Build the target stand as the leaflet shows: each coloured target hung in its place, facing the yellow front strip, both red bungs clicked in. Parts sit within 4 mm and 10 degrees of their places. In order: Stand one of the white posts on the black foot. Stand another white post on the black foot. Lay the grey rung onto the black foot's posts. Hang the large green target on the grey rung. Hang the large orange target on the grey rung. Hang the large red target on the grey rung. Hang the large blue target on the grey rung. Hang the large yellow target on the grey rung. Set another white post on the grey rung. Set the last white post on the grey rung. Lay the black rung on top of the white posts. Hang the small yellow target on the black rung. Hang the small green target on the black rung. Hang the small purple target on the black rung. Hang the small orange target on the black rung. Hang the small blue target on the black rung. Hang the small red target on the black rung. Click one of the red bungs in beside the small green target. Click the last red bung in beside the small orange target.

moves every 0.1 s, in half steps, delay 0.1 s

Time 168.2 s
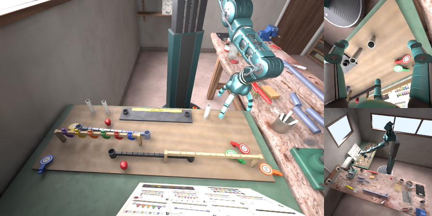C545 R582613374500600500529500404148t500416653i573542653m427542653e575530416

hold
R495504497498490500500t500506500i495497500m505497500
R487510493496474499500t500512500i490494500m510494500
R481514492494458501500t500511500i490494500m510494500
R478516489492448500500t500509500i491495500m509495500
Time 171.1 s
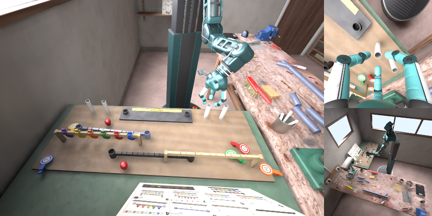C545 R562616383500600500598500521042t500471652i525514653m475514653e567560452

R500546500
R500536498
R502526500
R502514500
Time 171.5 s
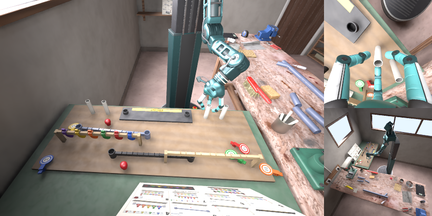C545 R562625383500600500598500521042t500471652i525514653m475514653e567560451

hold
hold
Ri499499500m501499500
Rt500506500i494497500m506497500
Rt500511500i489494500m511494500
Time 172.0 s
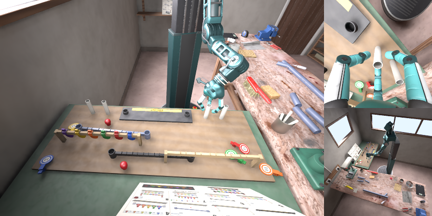C545 R563626383500600500598500521041t500471652i525514653m475514653e567560451

Rt500512500i489494500m511494500
Rt500503500i498499499m502499499
Rt500505498i492495496m508495496
Rt500511495i485492492m514492492
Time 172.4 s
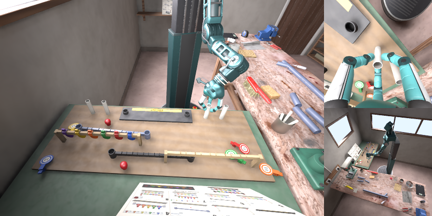C545 R563626383500600500598500521021t500481652i516509652m484509652e567560451

Rt500516492i479488488m521488488
hold
R500490500
R500472500
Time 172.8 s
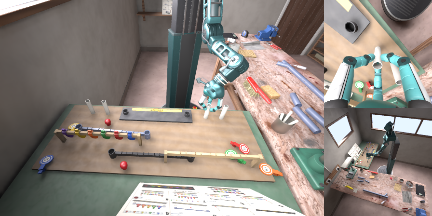C545 R563626383500600500598500521016t500483651i513508651m487508651e567560451

R496456501500502500500
R487446501500504500500
R469444501498512500500
R444452503498524498500
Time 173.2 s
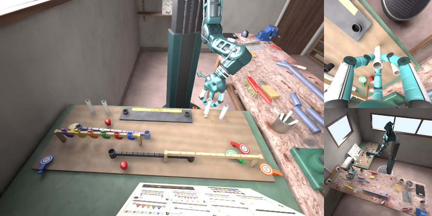C545 R561616383500600499598500519016t500483651i513508651m487508651e567561452

R423474505498528498500
R415500503500524500500
R425516503502518500500
R446518502502512502500
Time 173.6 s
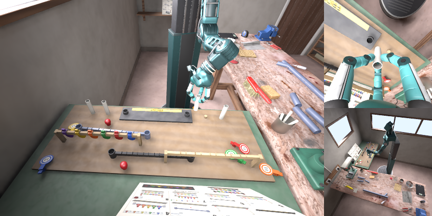C545 R545612384501600499600499501016t500483651i513508651m487508651e561560451

R467514501502506502500
R480510499502504502500
R488506499
R494504501
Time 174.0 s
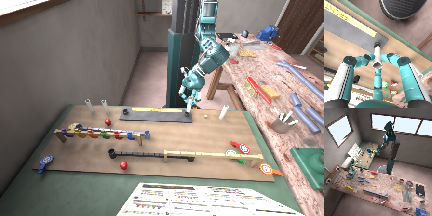C545 R538615384500600500600499496016t500483651i513508651m487508651e558560450

hold
hold
hold
R500510500502500502500
R502518500
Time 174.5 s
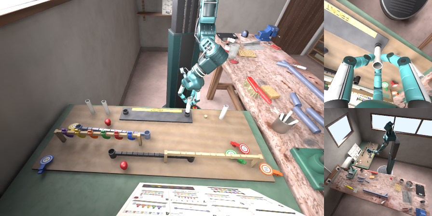C545 R537616384500600500600500496016t500483651i513508651m487508651e558560450

R502518500
R500516500
R500518500
R500522500
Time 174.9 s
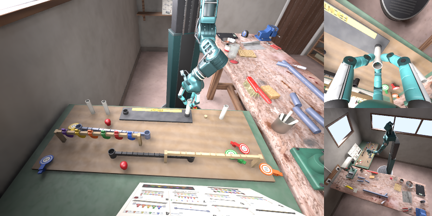C545 R537619385499600501600501496016t500483651i513508651m487508651e558560449

R500524500
R500522500
R500514500
hold
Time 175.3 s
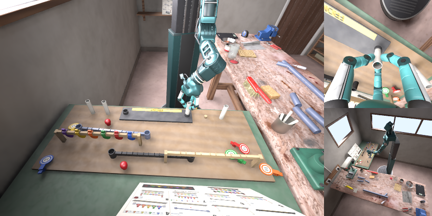C545 R537624384499600500600501496016t500483651i514508651m487508651e558559449

hold
R500504502t500507497i490494495m510494495
Rt500501500i499500500m501500500
R500502502t500499500i501500500m499500500
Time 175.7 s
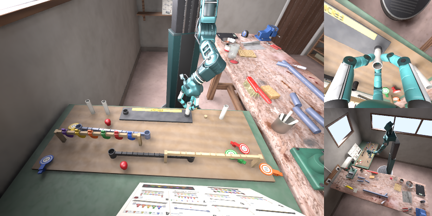C545 R537624384499600500600501496016t500483651i514508651m486508651e558559449

R500498502t500498500i501501500m499501500
R500486502t500498500i501501500m499501500
R500472500t500498500i502501500m498501500
R498458500t500491500i509505500m491505500
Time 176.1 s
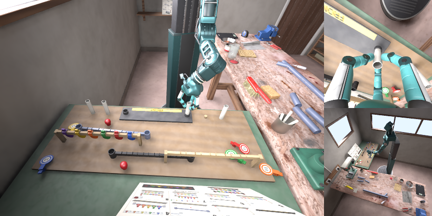C545 R537623385499600500600501496021t500480652i516509652m484509652e558560449

R496446499i509505500m491505500
R484428498502498498500
R470410497t500497501m496502501
R447402498503496497500
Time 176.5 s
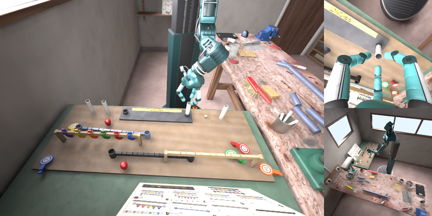C545 R536611384500600501600501496039t500472652i524514652m476514652e558559449

R427402497503494497500
R411410496505492497500
R400418496505492495500i501500501
R394428496507494495500
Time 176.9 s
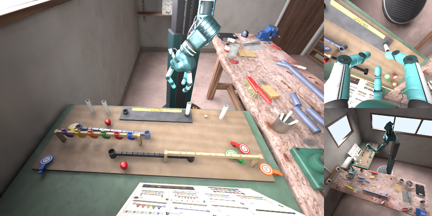C545 R521590384502600503600498500042t500470653i525514652m475515653e551556443

R388436497507494497500
R385442498505492497500
R383446502503492497500
R380450503502492498500
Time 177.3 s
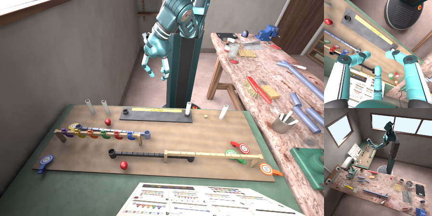C545 R497576383505600508600494506043t500470653i526515653m475515653e536546434

R380452505500492500500
R381454508498494500500
R381456510498494502500
R380456511497492503500
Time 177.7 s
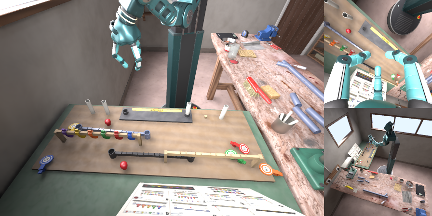C545 R471565384507599509599492511043t500470653i526515653m475515653e520533430

R380458511495492505500
R380460513490492506500
R386462515490492506500
R402466514490494508500
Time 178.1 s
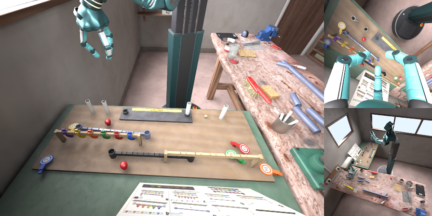C545 R444556387505600506598494517043t500470653i526515653m475515653e504517431

R422470511490494508500
R456484504
hold
hold
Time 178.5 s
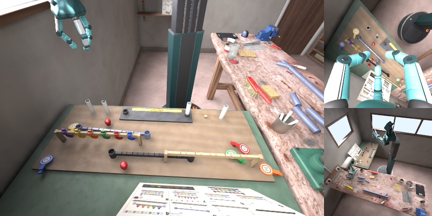C545 R427550390501600501598499522043t500470653i526515653m475515653e495502434

hold
hold
hold
R500502502
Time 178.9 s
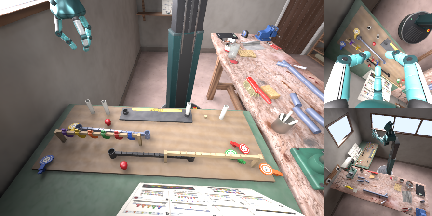C545 R428550389500600500598499522043t500470653i526515653m475515653e495503434

R500508500e502514502
R500518500e502522500
R502526498e502530500
R500534500e502536500
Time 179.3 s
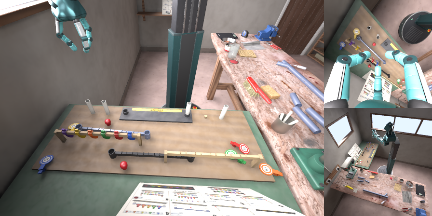C545 R427553390500600500598500522043t500470653i526515653m475515653e495506434

R500544500500500500500e502546500
R500550500e502550502
R500556500e502552500
R500558500e502550502
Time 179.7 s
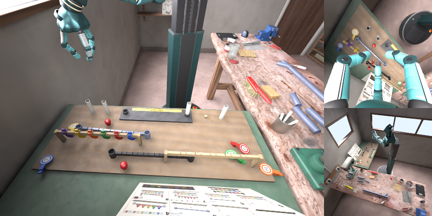C545 R427562389500600500598500522043t500470653i526515653m475515653e495515434

R500552500e500548500
R500544500e500546500
R500542500e500546500
R500542500e500546500
